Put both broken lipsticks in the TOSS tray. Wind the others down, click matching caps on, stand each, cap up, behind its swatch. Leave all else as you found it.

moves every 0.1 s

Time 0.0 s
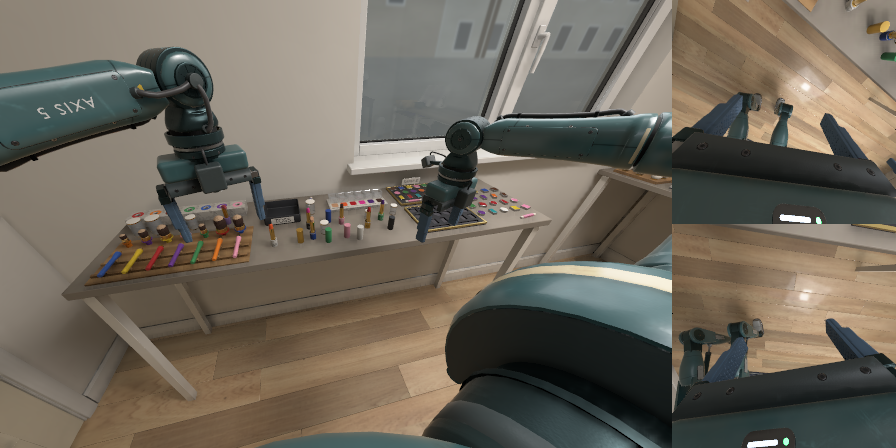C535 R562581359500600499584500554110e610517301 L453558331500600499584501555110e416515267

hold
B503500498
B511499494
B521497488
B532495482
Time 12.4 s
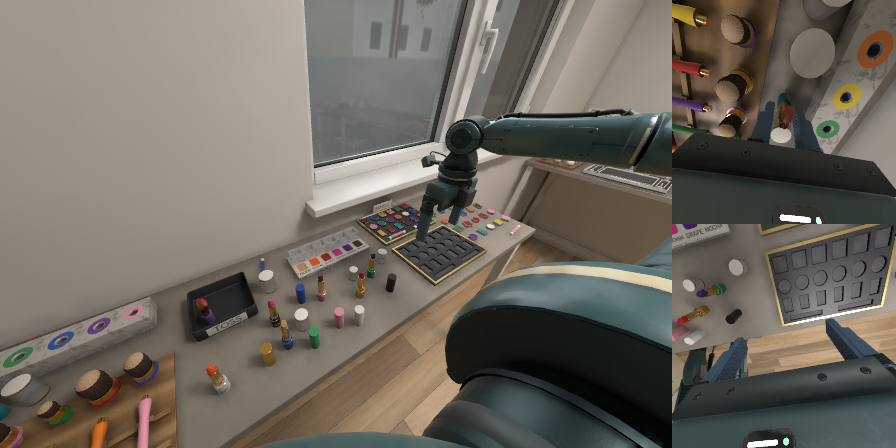C535 R562581359500600499584500554110e610516301 L364607281500600499443501582027e373537208

L500502500
hold
L500500500501500500473
hold
hold
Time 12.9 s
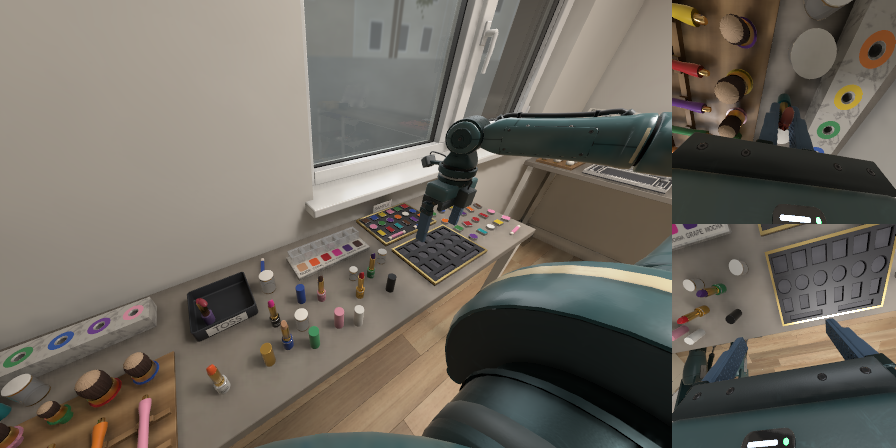C535 R562581359500600499584500554110e610516301 L364607281500600500443500582014e373537208

hold
hold
hold
L500482500
L500464500
L501453500
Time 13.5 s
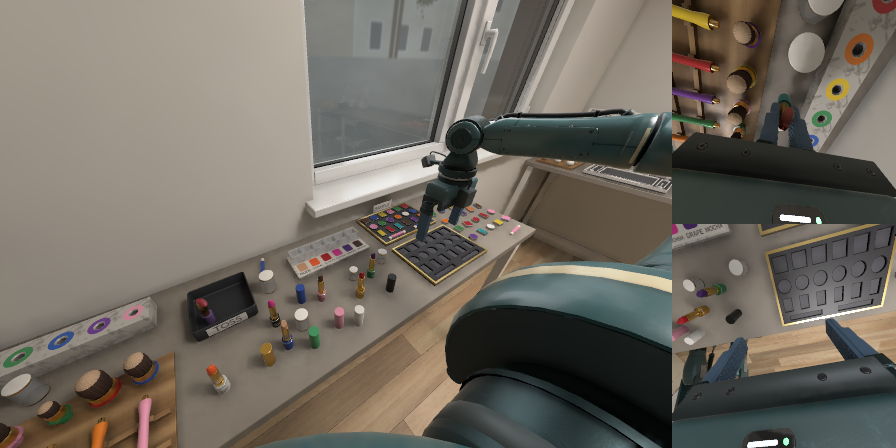C535 R562581359500600499584500554110e610516301 L364599281500600501443499582014e373535207

L503452501499500500500
L514458508e503481508
L527468516
L537483523
L543495526500499500500
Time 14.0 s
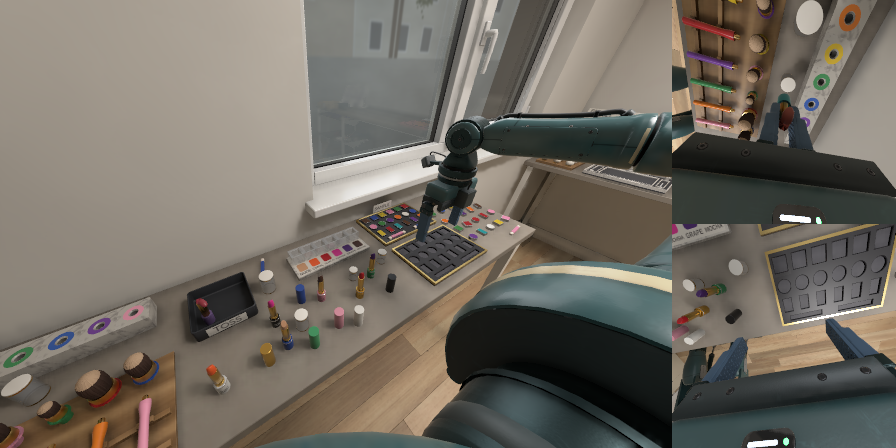C535 R562581359500600499584500554110e610517301 L374580287500600500443500582014e374527212

L545501527
L545501527
L545501528
L545501528e513493535
L545501527e515493534
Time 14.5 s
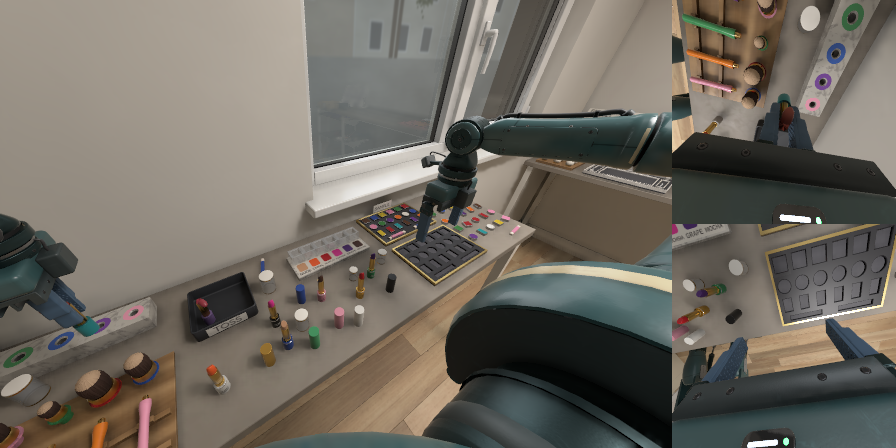C535 R562581359500600499584500554110e610517301 L398581302499600500442500582014e379525229

L544500527e517495535
L545500527500499499500e519498535
L545500527e522497535
L544501527
L544501528
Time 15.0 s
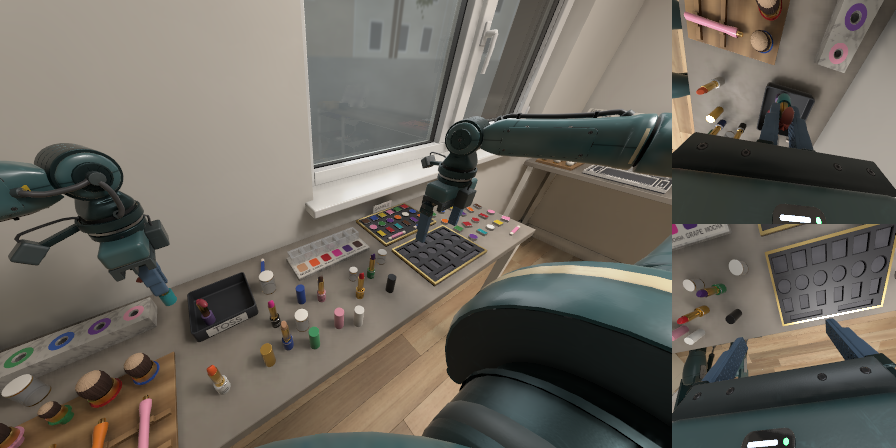C535 R562581359500600499584500554110e610517301 L422581317500600499441500581014e391523249

L545501527
L544502526
L538513523500499500500
L530526519
L517533511
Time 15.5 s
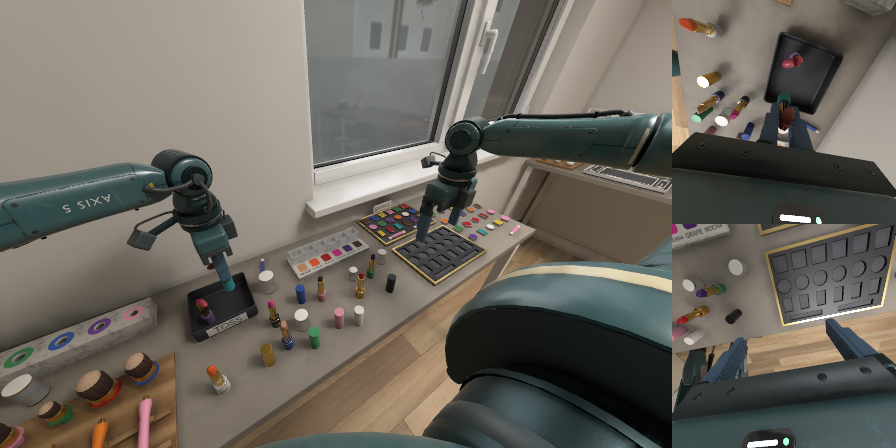C535 R562581358500600499584500554110e610517301 L445589330499600499441501580014e407527265

L506532504
L500520500
hold
hold
hold
hold
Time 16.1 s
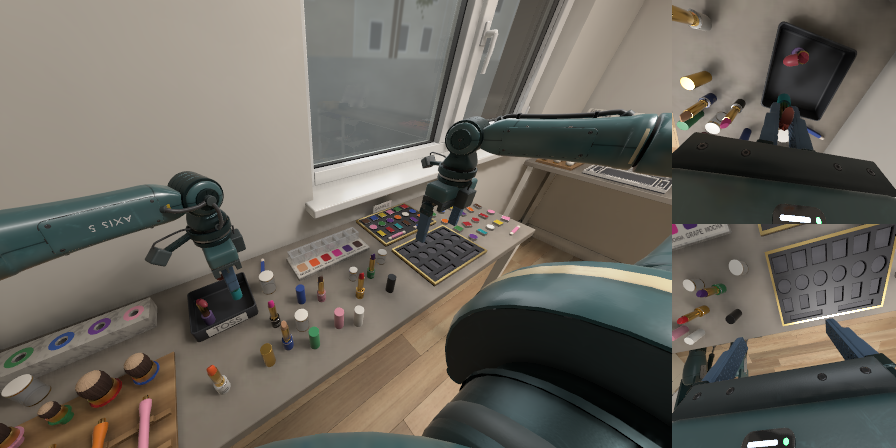C535 R562581359500600499584500554110e610517301 L445596331500600500441500580014e408531267

L500506500
L500513500
L500518500
L500520500
L500518500501500500500
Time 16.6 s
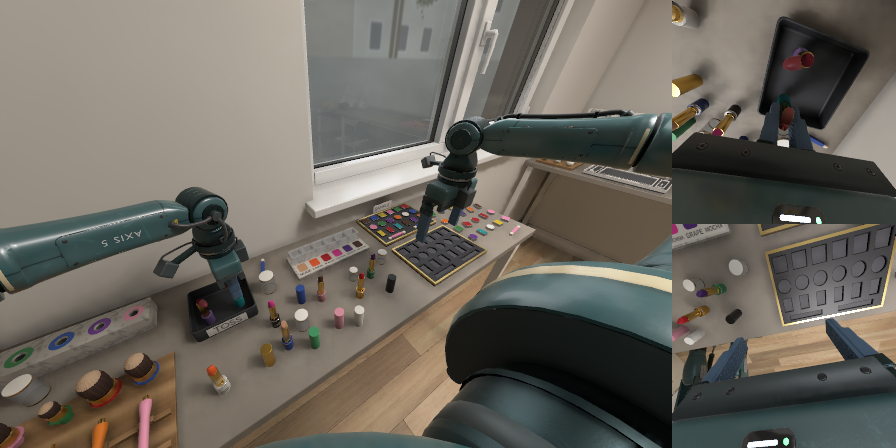C535 R562581359500600499584500554110e610517301 L445604331500600500441500580014e408535267

L501514500
L500508500
L500504501
hold
L500503500
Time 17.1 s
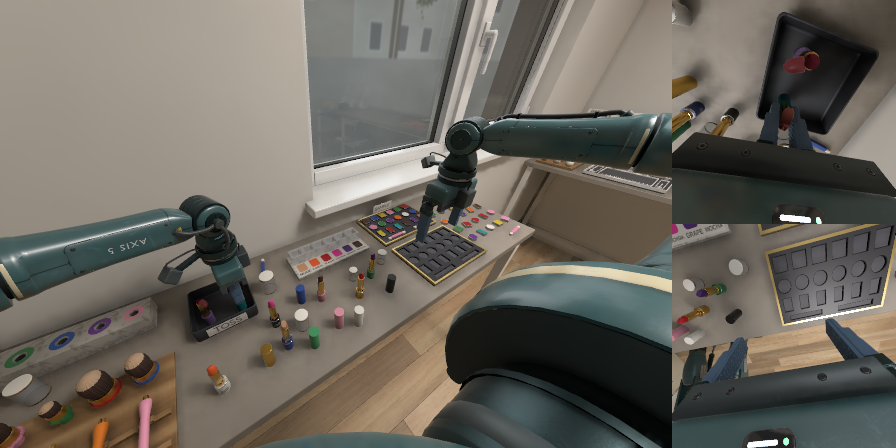C535 R562581359500600499584500554110e610517301 L445607331500600500441500580014e408537268

hold
hold
L500502500500500500516
L500501500
L500500501
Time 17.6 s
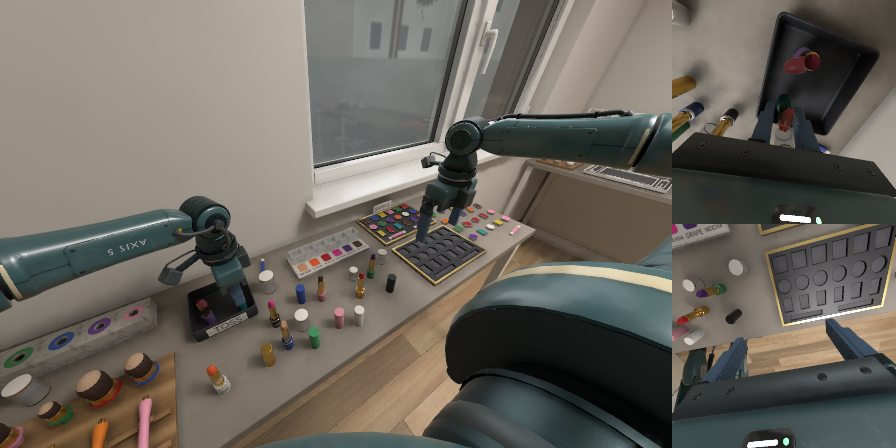C535 R562581358500600499584500554110e610517301 L445607330500600500441500580026e408537267

hold
L500499500
hold
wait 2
L500482500
L498464498
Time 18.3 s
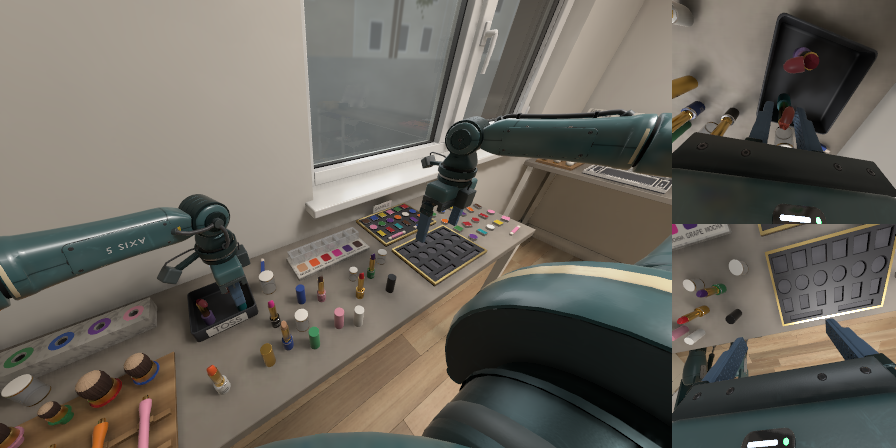C535 R562581358500600499584500554110e610517301 L445604331500600500441500580030e408535267

L491457490500504500500
L483461479500510500500e480476481
L474473468500515500500e470479470
L467485460499517500500e464489463
L464493457499519500500
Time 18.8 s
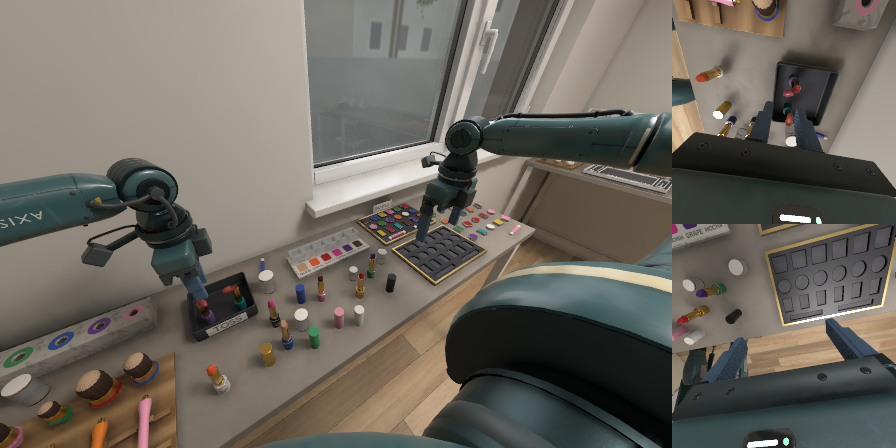C535 R562581359500600499584501554110e610517301 L435587318500600500457500590030e395525254

L464495456500520500500
L464495456500519500500
L464495456499519501500
L464496456499519501500
L463496456499519500500
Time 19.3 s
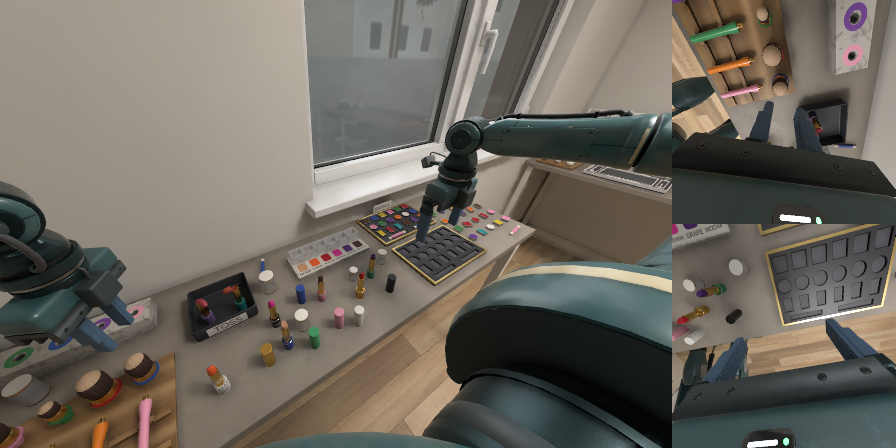C535 R562581359500600499584501554110e610517301 L415584294500600501492499600030e379526228

L463495456499519500500e485503445
L464495457499519501500
L464495457499519501500
L465495458500519500500
L469495462500519500500
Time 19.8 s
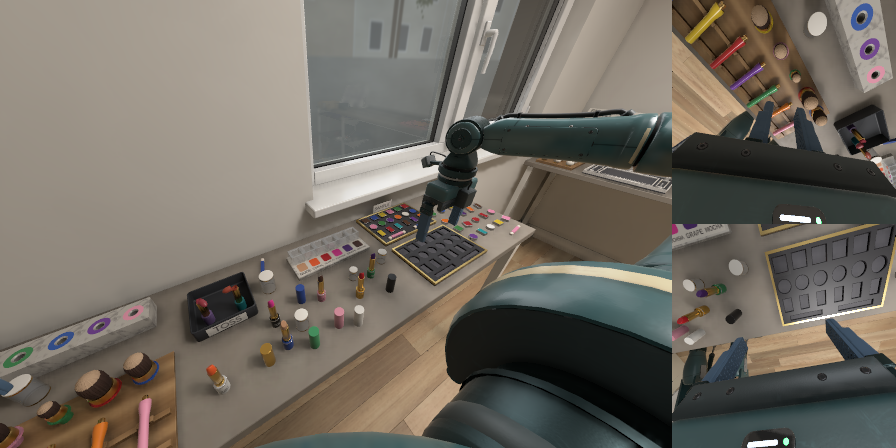C535 R562581359500600499584501554110e610517301 L396581271500600501528499596030e374530199

L475496469499518501500
L486498483499512501500
L495500495
hold
hold
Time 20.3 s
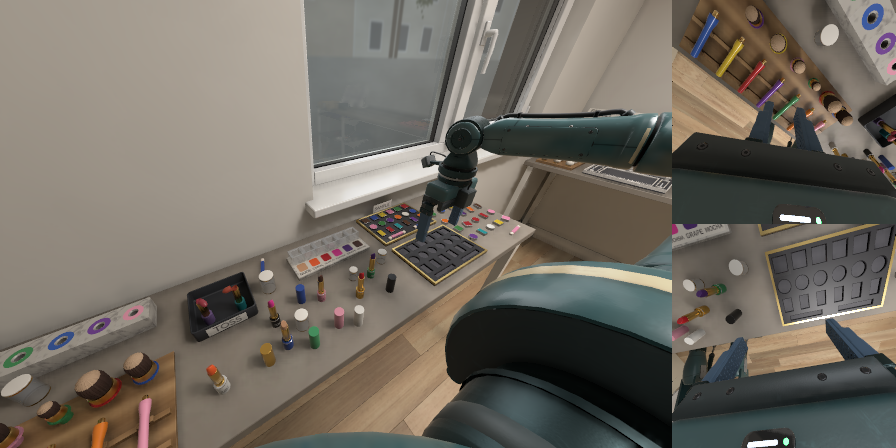C535 R562581359500600499584500554110e610517301 L389580262500600500545500590030e374532189

L500500500
hold
R500502499500499501500
R500503498499497501500e503506499
R499504498499496502500e504511500
R498506498499494503500e505514500
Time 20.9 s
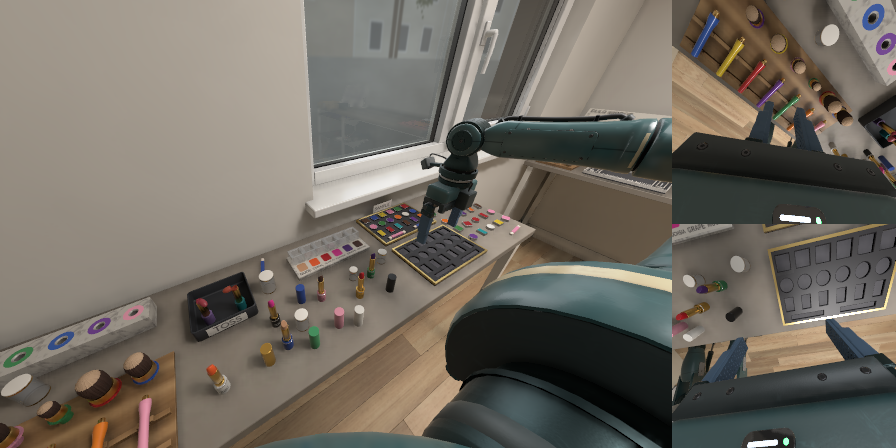C535 R562582358498600498582503557110e611519301 L389580262500600500544500590030e374532189

R497507497498493503500e506517500
R495508496498491504500e504518502
R492510496498489505500e503519503
R489510496498487505500e502522505
R485509496499485504500e500524508
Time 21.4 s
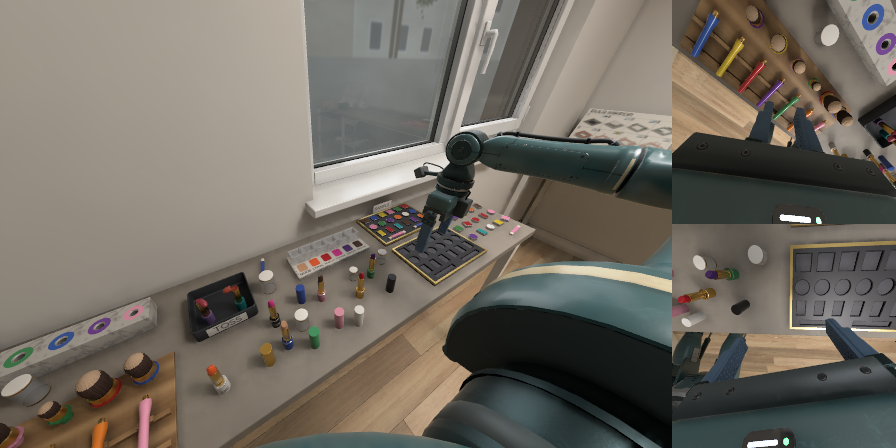C535 R559587356490599494570511571110e613529302 L389580262500600500544500590030e374532189

R482508497499483504500e498523510
R478507497500481505500e495521513
R476506497500479504500e493520514
R474503498501478503500
R473500499502478502500
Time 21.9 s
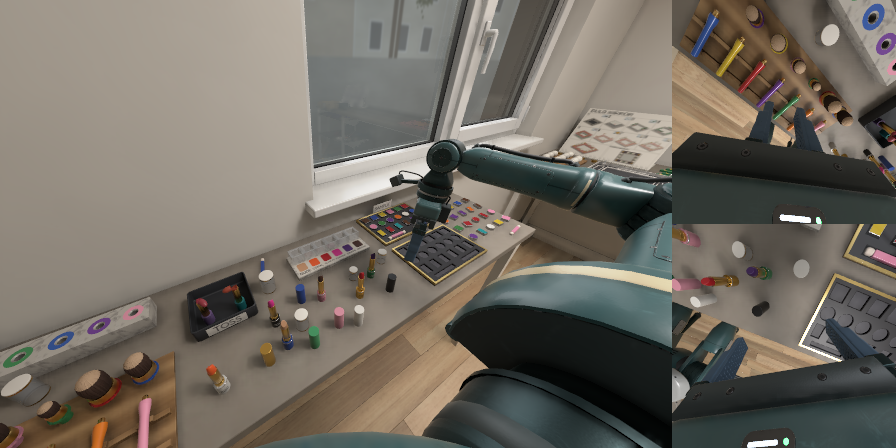C535 R548590354486599490542515589110e610540310 L389580262500600500544500590030e374532189

R473498499503477502500e486510518 Le501500500
R474496499503477501500e485504518 Le501500500
R476493500504478499500e484501519
R477491501505479498500e483499518 Le500501500
R480490501505480498500e485496516
